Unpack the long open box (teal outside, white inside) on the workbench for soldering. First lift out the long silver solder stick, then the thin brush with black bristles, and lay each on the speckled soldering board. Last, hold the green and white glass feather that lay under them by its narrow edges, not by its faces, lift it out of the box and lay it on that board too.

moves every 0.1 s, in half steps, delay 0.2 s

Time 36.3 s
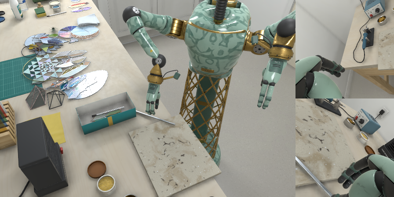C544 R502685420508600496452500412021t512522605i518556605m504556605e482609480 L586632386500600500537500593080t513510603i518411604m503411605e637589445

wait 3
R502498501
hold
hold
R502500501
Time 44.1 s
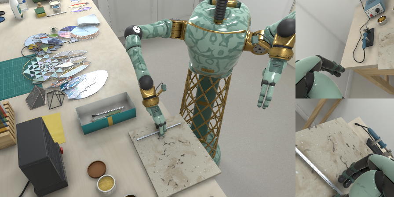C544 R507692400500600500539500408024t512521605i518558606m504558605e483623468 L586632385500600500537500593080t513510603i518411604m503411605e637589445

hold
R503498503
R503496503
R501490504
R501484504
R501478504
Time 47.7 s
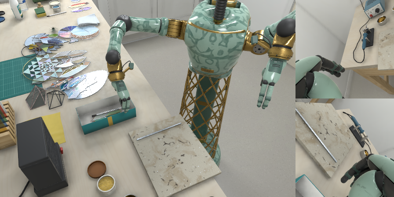C544 R469676417487599493540499408018t513518604i513560605m505537562e472625494 L586632386500600500537500593080t513510603i518411604m503411605e637589445

R445500526496500509500t499500500i500499500m500500499
R462502520498500507500t500504499i500496499
R475500514499500506500t500500501i500501501m500500501
R490498509t500501500i500498500m500500501
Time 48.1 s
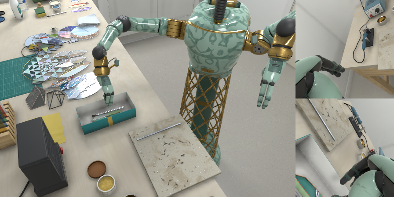C544 R453676424481598490541499409012t513522604i513556605m505537562e471628499 L586632386500600500537500593080t513510603i518411604m503411605e637589445

R501498504t501505499i501494499m500500498
Rt500499500i500501500m499500500
Rm500500501
Rm500500501
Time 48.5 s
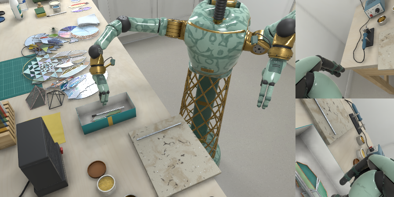C544 R449676426478597490541500409010t513523604i513554605m505537562e471628499 L586632386500600500537500593080t513510603i518411604m503411605e637589445

hold
hold
R506498501
hold
hold
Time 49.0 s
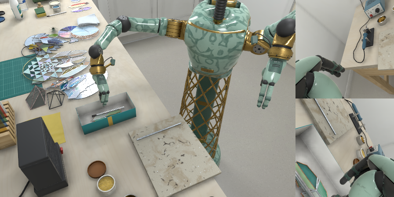C544 R449676426478597490541500409013t513521604i513557605m505537562e471628499 L586632386500600500537500593080t513510603i518411604m503411605e637589445

hold
R510512508499504504500
R517526512498506507500
R519538512496506507500
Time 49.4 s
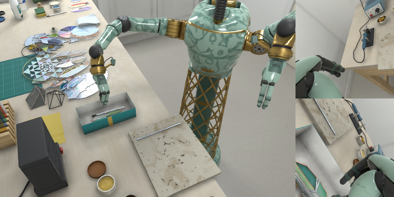C544 R449677426478597490541500409013t513521604i513557605m505537562e471628499 L586632386500600500537500593080t513510603i518411604m503411605e637589445

R519546510498506507500
R514546507
R507542502
R502532501498500500500
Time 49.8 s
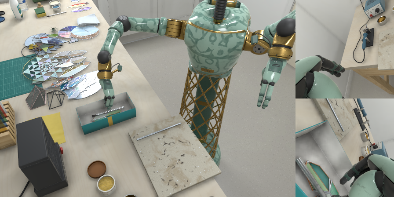C544 R453686428472595489536500407013t513521604i513557605m505537562e471630504 L586632386500600500537500593080t513510603i518411604m503411605e637589445

R503522503
R505516503
R505510503
R505504503
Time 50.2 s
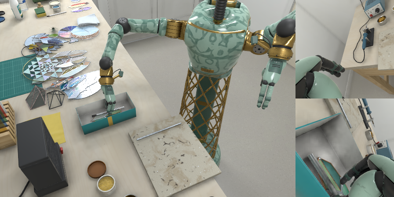C544 R453693428472595489536500407013t513521604i513557605m505537562e470632503 L586632385500600500537500593080t513510603i518411604m503411605e637589445

hold
hold
R502500501
hold
Rt500504500i500497500
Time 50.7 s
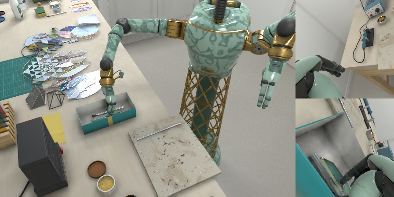C544 R453694428472595489536500407013t513521604i513557605m505537562e470632502 L586632386500600500537500593080t513510603i518411604m503411605e637589445

Rt500505500i500496500
Ri500496500
Rt500504500i500495500
Rt500503500i500495500
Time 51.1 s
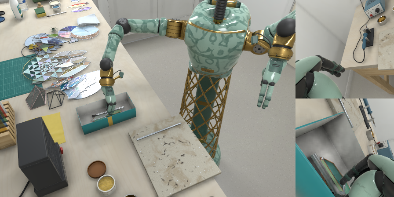C544 R453694428472595489537500407010t513524604i513556605m505537562e470632502 L586632386500600500537500593080t513510603i518411604m503411605e637589445

Rt500503500i501495500
Rt500503500i501494500
Rt500503500i501494500
Rt500503500i501494499
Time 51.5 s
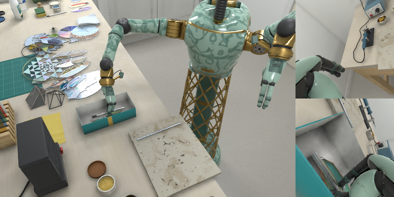C544 R453694428472595489537500407003t513528604i513551606m505537562e470632502 L586632386500600500537500593080t513510603i518411604m503411605e637589445

Rt499500500i501497499
Rt500504499i501493498m500500499
Rt501509497i502490496m500500497
Rt502511496i502489496
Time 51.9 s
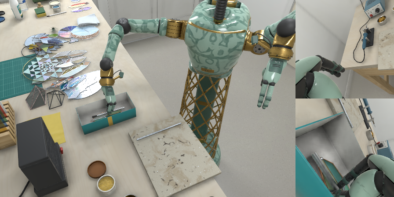C544 R453694428472595488536499407001t513529605i514548606m505537562e470632502 L586632386500600500537500593080t513510603i518411604m503411605e637589445

R503494503m500500497
R503486503t501511496i501489496m500500497
R504478501t501509497i501491497
R504474501t501506498i500494498m500500497
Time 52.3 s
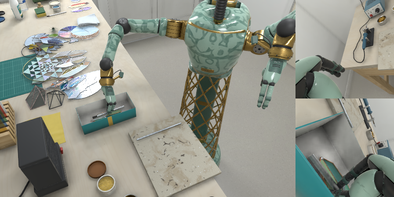C544 R453693428472595489536500407000t513530604i515547606m505537559e470632503 L586632386500600500537500593080t513510603i518411604m503411605e637589445

R505468503t501504499i501495498
R504460501
R504452501t501505499e500494502
R503448503e500494502
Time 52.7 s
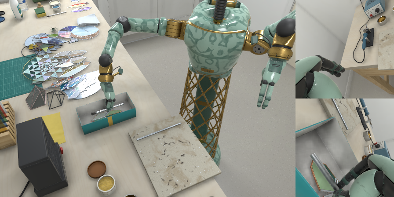C544 R453688428472595489537500407000t513530604i514547606m505537556e470631504 L586632386500600500537500593080t513510603i518411604m503411605e637589445

R503456503e501490498
R504466501e501490494
R504480501e501494494
Re499502494
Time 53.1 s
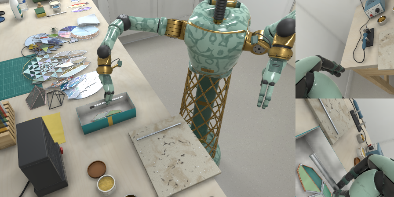C544 R453677428472595489536500407000t513530604i514547605m505537555e471629506 L586632386500600500537500593080t513510603i518411604m503411605e637589445

hold
hold
hold
R517498492
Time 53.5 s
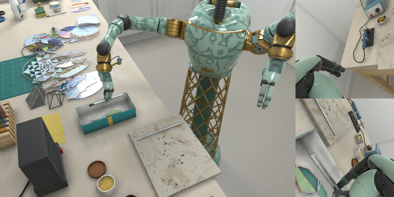C544 R453675428472595489536500407000t513530604i514547605m505537555e471629506 L586632386500600500537500593080t513510603i518411604m503411605e637589445

R530498480
R544498471
R556498461
R568500450500498500500
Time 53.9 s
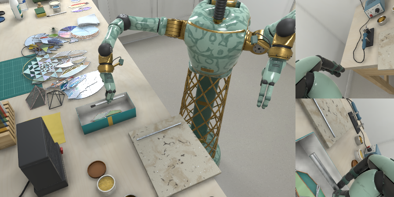C544 R455675426472595489536500407000t513530604i514547605m505537555e471628504 L586632386500600500537500593080t513510603i518411604m503411605e637589445

R576500442t501506498m500500501
R580500441
R582498441t502507498i501493498
R582498441t502508498i501492498m500501499
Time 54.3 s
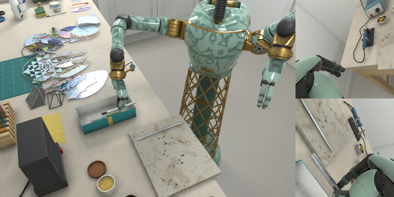C544 R469675414472595489537500407000t513530604i514547605m505537555e472623494 L586632386500600500537500593080t513510603i518411604m503411605e637589445

R582498439t502509497i501491497m500500498
R582498439500498498500t501510497i501489497
R582498441t501511497i501488496m500500498e547502424
R582498441
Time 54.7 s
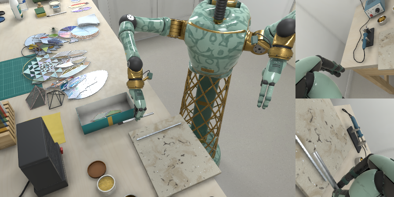C544 R489675398472595489537501407000t514530604i514547606m505537555e482616473 L586632386500600500537500593080t513510603i518411604m503411605e637589445

R582500439t501511496
R580500439
R578500442498498500500
R575502444
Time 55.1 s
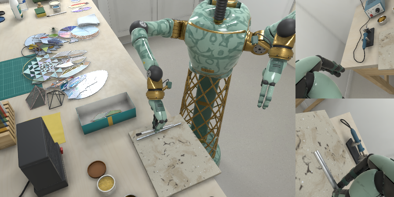C544 R507675384472595490538501407000t514531604i513547606m505537553e495617458 L586632385500600500537500593080t513510603i518411604m503411605e637589445

R566510451
R549526463
R532542478
R515550492
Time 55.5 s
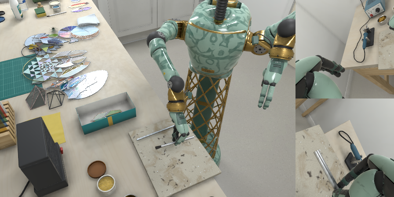C544 R522676372472595489538501408000t514531604i513547606m505537553e507622450 L587632385500600500537500593080t513510603i518411604m503411605e637589445

R502552501
R498542507t500509497i502490496m500501499
R498528509t500505498i501493497
R500518508t500504499i501495498m500500501
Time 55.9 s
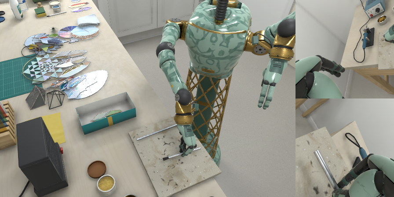C544 R526687368472595489538501408000t514531604i513547606m505537553e514631446 L587632385500600500537500593080t513510603i518411604m503411605e637589445

R499514506m500499502
Rm500499503
R500502508t500506498
hold
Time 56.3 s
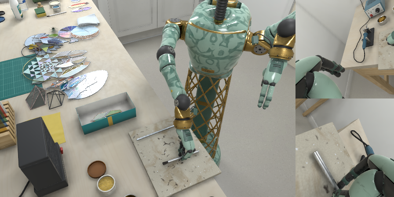C544 R526692368472595489539500408000t514529604i514547606m505538554e515634446 L587632385500600500537500593080t513510603i518411604m503411605e637589445

hold
hold
R500498508
Rt500504499i500497499
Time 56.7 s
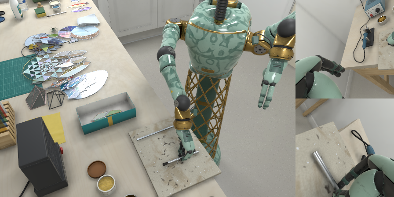C544 R526692368472595489539500408000t513530604i514548606m505537556e515634446 L587632385500600500537500593080t513510603i518411604m503411605e637589445

Rt499494502i499508502m500500501
Rt499481503i498523502m500499503
Rt499467501i498534499m500499504
Rt500466497i499529497m500500502
Rt501476496i501518497m500500502
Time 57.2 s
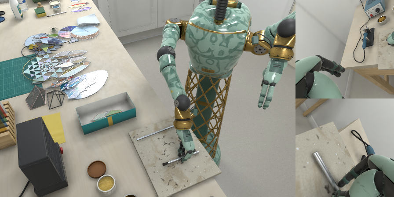C544 R526692368472595489539500408010t513524606i512556608m505537557e515634446 L587632385500600500537500593080t513510603i518411604m503411605e637589445

Ri502511497m500500503
Rt500495499
hold
hold
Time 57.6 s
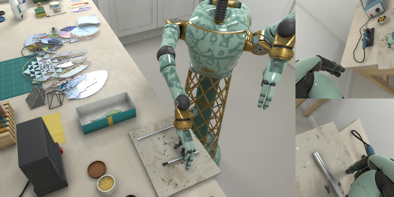C544 R526692368472595489539500408058t513491604i513587605m505536561e515634446 L587632385500600500537500593080t513510603i518411604m503411605e637589445

R500492508t500506501i500495500
R500482508t500510499i500488492
R499470506t500513494i500489491e497496503
R496458509t500511496i499496496
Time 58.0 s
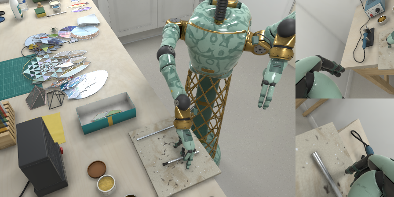C544 R526691368472595489539500408054t513493604i513582606m505536562e515634446 L587632385500600500537500593080t513510603i518411604m503411605e637589445

R486450518t500507498i500500502m500500499
R472444528500498498500t500501496i500500497m500500501
R447460544501498496500t500500499i501499498m500501500
R426482559503498495500t500503499i500497498m500500499
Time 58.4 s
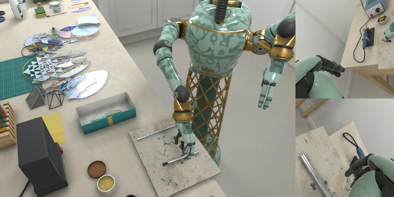C544 R524682370472595489539500408037t513506600i513574602m505536562e511628447 L587632385500600500537500593080t513510603i518411604m503411605e637588445

R417494566503498495500t500499499i500502500m500501500
R415500566502500493500t500501499i500498499m500499500e427502553
R417502566503500495500t500498497i500501497m500500501e432512558
R419502565503498495500t499500500i500500499
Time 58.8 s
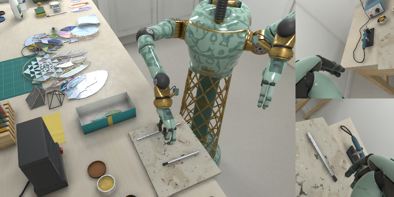C544 R508677382476596489540500408036t513506598i513573599m505537562e495620457 L586632385500600500537500593080t513510603i518411604m503411605e637588445

R417502564505498495500t500503500i500497500m500500498
R417502564505498495500t500499499i500501499m499500500
R419504563m500500501
R417504564503500497500m500500501
